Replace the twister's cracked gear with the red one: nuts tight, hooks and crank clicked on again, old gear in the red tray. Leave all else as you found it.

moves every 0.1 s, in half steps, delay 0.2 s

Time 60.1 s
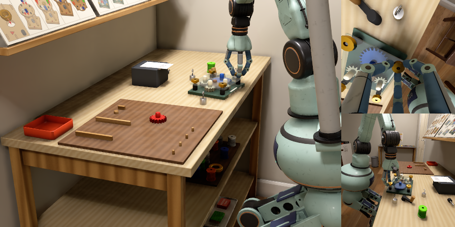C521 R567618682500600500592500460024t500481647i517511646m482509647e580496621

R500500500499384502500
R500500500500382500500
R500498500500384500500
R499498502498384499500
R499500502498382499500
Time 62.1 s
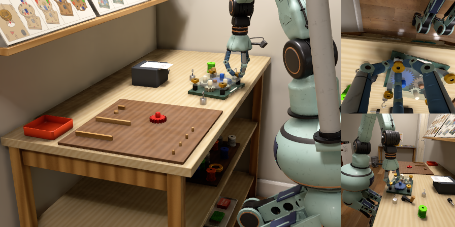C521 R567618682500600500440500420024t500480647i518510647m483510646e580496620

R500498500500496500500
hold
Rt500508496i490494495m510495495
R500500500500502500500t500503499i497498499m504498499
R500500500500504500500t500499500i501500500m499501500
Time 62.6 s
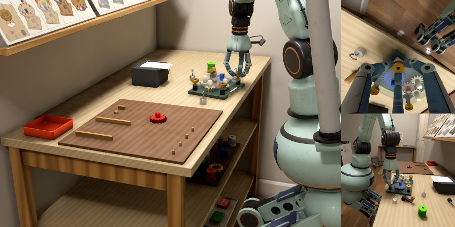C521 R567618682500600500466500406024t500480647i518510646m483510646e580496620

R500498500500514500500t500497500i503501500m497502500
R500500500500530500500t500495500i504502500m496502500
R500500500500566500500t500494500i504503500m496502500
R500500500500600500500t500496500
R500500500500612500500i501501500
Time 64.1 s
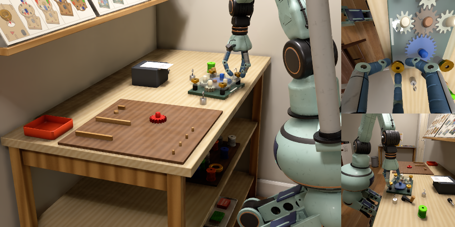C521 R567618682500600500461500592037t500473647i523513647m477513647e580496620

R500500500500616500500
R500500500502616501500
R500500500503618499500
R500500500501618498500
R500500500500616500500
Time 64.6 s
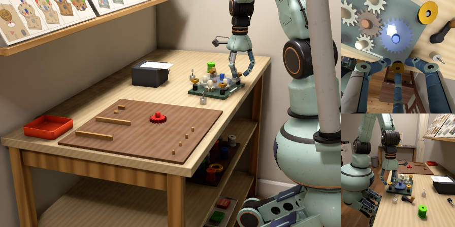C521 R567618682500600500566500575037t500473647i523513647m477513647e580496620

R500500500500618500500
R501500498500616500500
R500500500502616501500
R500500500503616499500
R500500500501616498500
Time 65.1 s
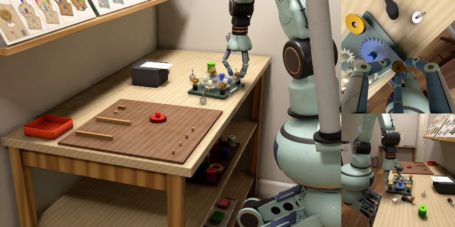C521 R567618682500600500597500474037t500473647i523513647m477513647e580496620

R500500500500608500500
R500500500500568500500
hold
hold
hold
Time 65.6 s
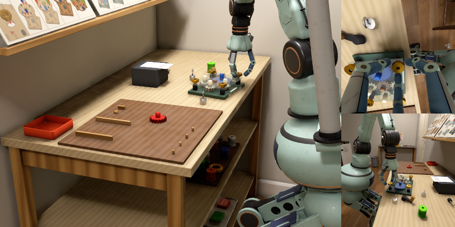C521 R567618682500600500543500410037t500473647i523513647m477513647e580496620

Rt500505500i495497500m505498500
R500500500500498500500
Rt500505500i495497500m505498500
R500500500500496500500t500505500i495497500m505497500
R500500500500486500500t500505500i499500500m500499500
R500500500500472500500t500504498i494497497m505497497
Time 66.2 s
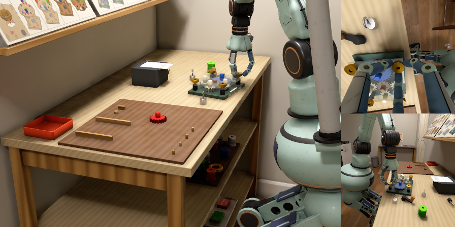C521 R567618682500600500544500410028t500478647i519511647m481511647e580496620

R500500500500436500500t500507496i489493494m511494494
R500500500500402500500t500510495i485490492m516492492
R500500500500386500500i487490493m515493493
R500498500499384502500m515494493
R500498500497382501500
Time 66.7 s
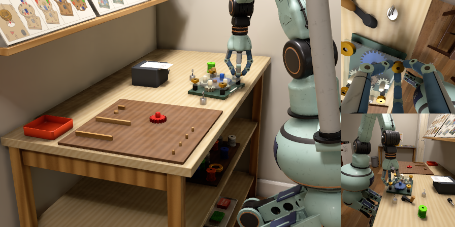C521 R567618682500600500587500450024t500480646i517511646m482509646e580496620

R500500500500382500500
R498498499500384500500m515495493
R500498500500384500500
R500500500500384500500
R500498500498380499500
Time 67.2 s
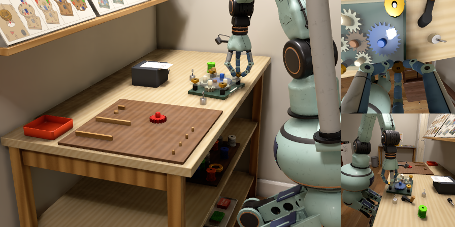C521 R567618682500600500583500556024t500480646i517510646m482510646e580496620

R500498500498382499500
R500500500499384502500
R500498500499384502500
R500498500498382499500
R500500500498382499500
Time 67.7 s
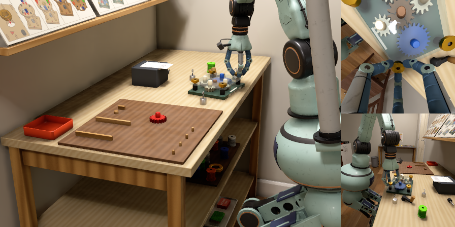C521 R567618682500600500486500599024t500480646i517510646m482510646e580496620

R500498500500384500500
R500498500500382500500
R500500500500382500500
R500498500500382500500
R500498500500384500500
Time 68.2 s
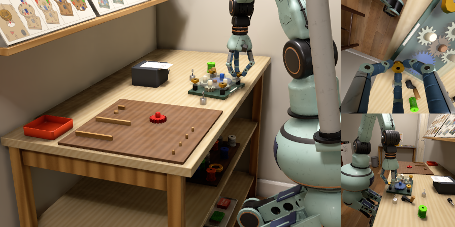C521 R567618682500600500405500530024t500480646i517510646m482510646e580496620

R500500500498382499500
R500498500498382499500
R500498500500382500500
R500498500500392500500t500510495i488490493m515496493
R500498500500434500500
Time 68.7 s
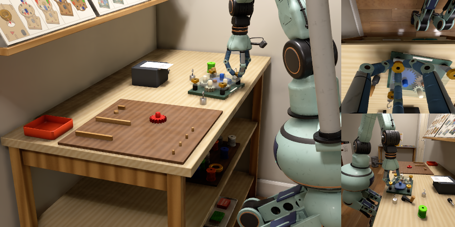C521 R567618682500600500432500427024t500480646i517510646m482510646e580496620

hold
hold
R500498500500500500500
hold
Rt500507497i490493495m510496496
Rt500502499i496498499m504498499
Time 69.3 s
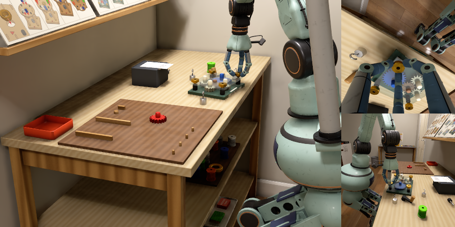C521 R567618682500600500466500406024t500480646i518510647m483511646e580496620

R500498500500504500500t500499500i501500500m499500500
R500500500500514500500t500497500i503501500m497502500
R500500500500530500500t500496500i503502500m497502500
R500500500500566500500
R500500500500600500500i502502500m498501500
R500500500500616500500t500499500m498501500
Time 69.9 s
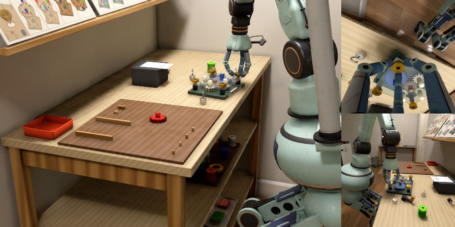C521 R567618682500600500455500411031t500477646i521511647m480512646e580496620

R500500500500618500500
R500500500501616498500t500499500
R500500500501616498500m499500500
R500500500502618501500
R500500500502616501500
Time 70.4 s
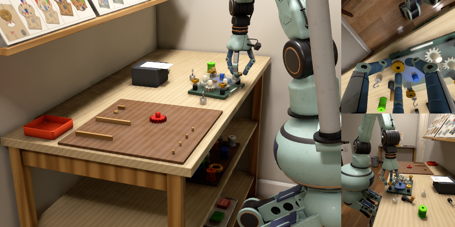C521 R567618682500600500400500493036t500474646i523513647m478513647e580496620

R500500500500616500500
R500500500500618500500
R500500500500618500500
R500500500500616500500
R500500500500616500500
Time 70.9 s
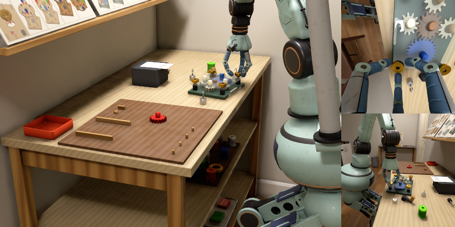C521 R567618682500600500451500587036t500474646i523513647m477513647e580496620

R500500500500618500500
R500500500501616498500
R500500500501616498500
R500500500502618501500
R500500500502618501500
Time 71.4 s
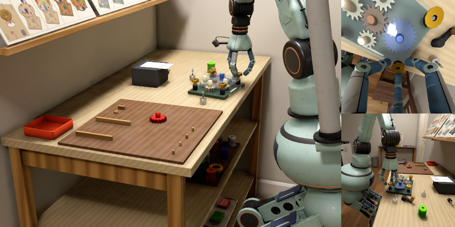C521 R567618682501600500557500583036t500474646i523513647m477513647e580496620

R501500498500618500500
R500500500501618498500
R500500500501618498500
R500500500502618501500
R500500500502618501500
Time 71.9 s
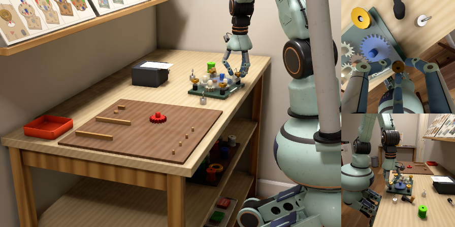C521 R567618682500600500599500486037t500474646i523513647m477513647e580496620

R500500500500610500500
R500500500500568500500
R500500500500524500500
hold
hold
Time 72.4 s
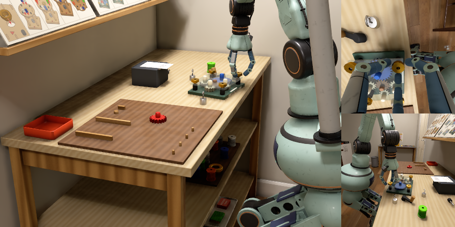C521 R567618682500600500545500411037t500474646i523513647m477513647e580496620

Rt500504501i495497500m504497500
R500500500500498500500
Rt500505500i495497500m504497500
R500500500500496500500t500506500i494497500m505498500
R500500500500486500500t500506500i499500500m505498500
R500500500500472500500t500503499i495497498m503498499
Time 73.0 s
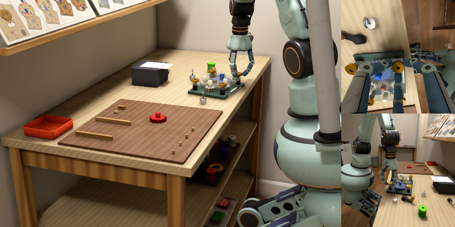C521 R567618682500600500544500410028t500478647i519511647m481511647e580496620

R500500500500436500500t500506496i490493494m509495495
R500500500500400500500t500509495i486491492m513493493
R500500500500386500500t500508496i488492494m511495494
R500500500500382500500t500509496i488492494m512495494
R500500500500382500500t500510495i487491493m513494493
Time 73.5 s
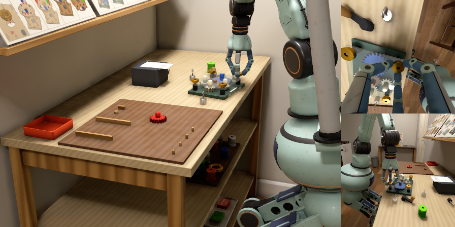C521 R567618682500600500580500440025t500480647i517510647m482510647e580496620

R500498500500382500500t500511495i486491492m514493493
R500498500498382499500
R500498500498382499500
R500498500499382502500i486491493
R500498500499382502500
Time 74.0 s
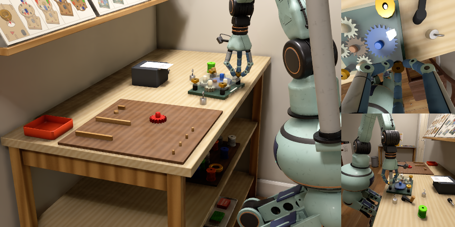C521 R567618682500600500589500546024t500480646i517510647m482510646e580496620

R500498500500380500500
R500498500500382500500
R500498500500384500500
R500498500498384499500
R500498500498382499500
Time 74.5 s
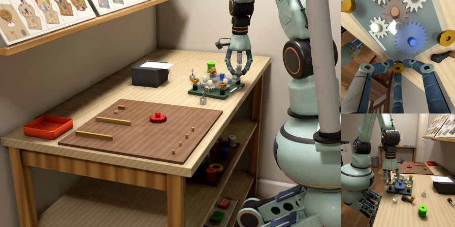C521 R567618682500600500496500600024t500480646i517510647m482510646e580495620

R500498500500382500500
R500498500500382500500
R500498500498382499500
R500498500498384499500
R500498500500380500500
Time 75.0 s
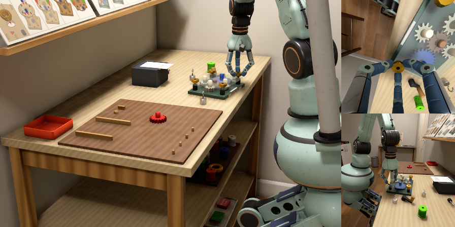C521 R567618682500600500408500540024t500480646i517510647m482510646e580495620

R500498500500382500500
R500498500500384500500
R500498500500382500500
R500498500500392500500
R499498502498432499500
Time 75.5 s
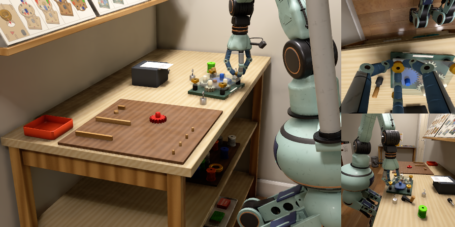C521 R567618682500600500424500436024t500480646i517510647m482510646e580495620

hold
R500498500500496500500t500509497i488492494m512495495
Rt500510496i486491493m513494494
Rt500509497i488492494m512494495
Rt500507497i490493495m509495496
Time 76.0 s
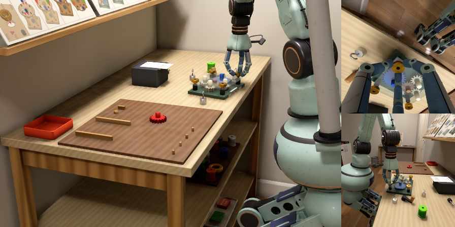C521 R567618682501600500467500406024t500480646i518510647m483510646e580496620

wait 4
R500498500500502500500t500504499i495497498m505498498
R500498500500504500500t500501500i499500500m501500500
R500498500500514500500t500498500i502501500m498501500
R500498500500530500500t500496500i503502500m496502500
R500500500500564500500t500494499i505503499m495502499
R500500500500598500500m496502500
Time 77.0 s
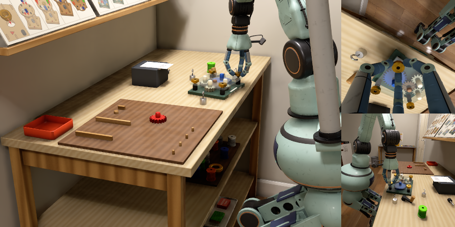C521 R567617682500600500461500408027t500479647i519510648m482511647e580495620

R500500500500616500500t500498500i502502500m498501500
R500500500502618501500i500501500
R500500500501618498500
R500500500500618500500
R498502499500618500500
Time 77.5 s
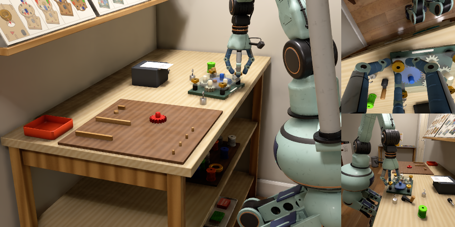C521 R567617682500600500404500472037t500473647i523513647m477513646e580495620

R501500498500618500500
R500500500500616500500
R500500500500616500500
R500500500501618498500
R500500500501618498500
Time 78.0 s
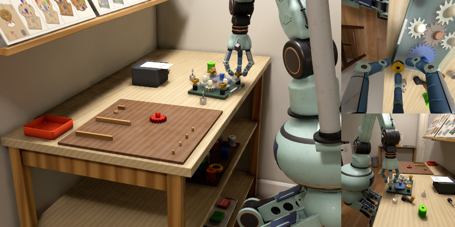C521 R567617682500600500432500573037t500473647i523514647m477513646e580495620

R500500500502616501500
R500500500502616501500
R500500500500618500500
R500500500500618500500
R500500500500616500500
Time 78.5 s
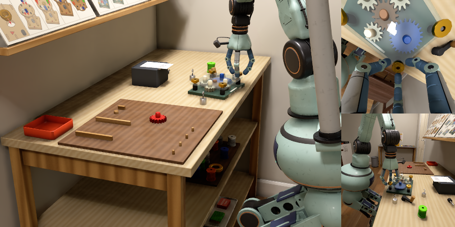C521 R567617682500600500537500593037t500473647i523514647m477513646e580495620

R500500500503618499500
R500500500501618498500
R500500500500618500500
R500500500502614501500
R500500500503616499500
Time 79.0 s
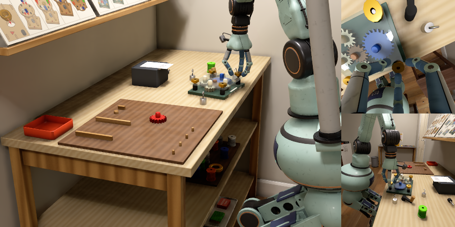C521 R567617682500600500600500506037t500473647i523514647m477513646e580495620

R500500500500618500500
R500500500500608500500
R500500500500568500500
R500500500500524500500
R500500500
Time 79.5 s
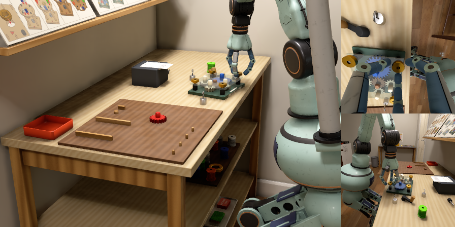C521 R567617682500600500552500415037t500473647i523514647m477513646e580495620

hold
Rt500506500i495497500m504498500
R500500500500498500500
Rt500506500i495497500m504498500
R500500500500496500500t500506500i495497500m504498500
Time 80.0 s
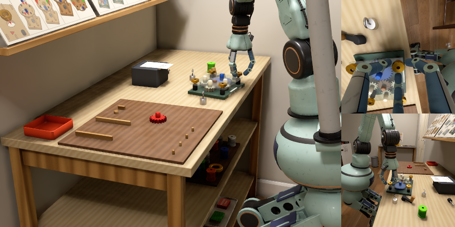C521 R567617682500600500543500410032t500476647i521512647m479512646e580495620

R500500500500494500500t500501499i499499499m504498500
R500500500500488500500t500503498i497498498m502499499
R500500500500472500500t500507497i492495496m507496497
R500500500500436500500t500511496i487492494m511494494
R500500500500402500500t500509496i490493495m510495495
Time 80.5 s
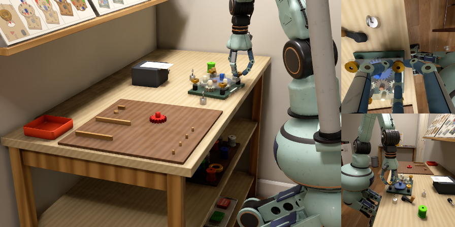C521 R567617682500600500551500414026t500479647i518511647m481510647e580495620

R501498498500388500500i490492495
R501498498500382500500t500510496i489491495m512495495
R500498500498382499500i488491494m513494494
R500498500498384499500t500512495i487491493
R500498500499384502500m514494494
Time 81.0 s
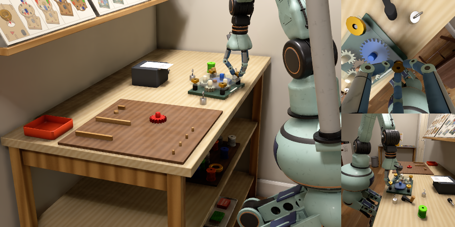C521 R567617682500600500600500492024t500480647i517511647m482510646e580495620

R500498500499382502500i487490493
R500498500500382500500t500511495m514494493
R500498500500382500500
R500498500500384500500
R500498500498382499500
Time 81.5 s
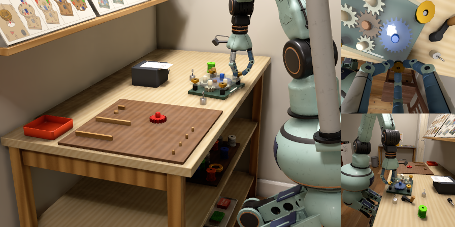C521 R567617682500600500551500586024t500481647i517511647m482510646e580495620

R499498502498384499500
R499498502499386502500
R500498500499382502500
R500498500500384500500
R499498502500384500500
